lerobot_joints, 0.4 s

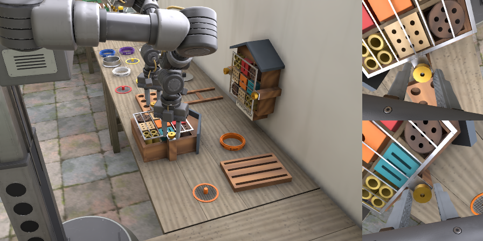R joints 85 4 -126 101 -55 -11 -56, 419 -72 915, 0 0 -100, 88 -48 0, 36. L joints 74 23 -109 111 -71 -23 56, 393 159 916, 0 -1 -100, -86 51 0, 36. Torso joints 901. Base. Camera 231 -1013 1585, 19 82 -54, 97 -23 0
{"right_j1.pos": 85.0, "right_j2.pos": 4.0, "right_j3.pos": -125.7, "right_j4.pos": 100.9, "right_j5.pos": -55.3, "right_j6.pos": -11.1, "right_j7.pos": -56.4, "right_grip.pos": 33, "left_j1.pos": 73.9, "left_j2.pos": 23.3, "left_j3.pos": -109.2, "left_j4.pos": 111.5, "left_j5.pos": -70.6, "left_j6.pos": -22.8, "left_j7.pos": 56.1, "left_grip.pos": 33, "t1.pos": 900.6, "forward.pos": 0.0, "left.pos": 0.0, "turn_left.pos": 0.0}

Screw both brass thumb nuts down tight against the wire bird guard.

{"right_j1.pos": 85.2, "right_j2.pos": 3.8, "right_j3.pos": -126.0, "right_j4.pos": 100.8, "right_j5.pos": -55.0, "right_j6.pos": -11.0, "right_j7.pos": -106.5, "right_grip.pos": 33, "left_j1.pos": 74.4, "left_j2.pos": 22.6, "left_j3.pos": -110.3, "left_j4.pos": 111.4, "left_j5.pos": -70.1, "left_j6.pos": -23.0, "left_j7.pos": 106.8, "left_grip.pos": 33, "t1.pos": 901.2, "forward.pos": 0.0, "left.pos": 0.0, "turn_left.pos": 0.0}
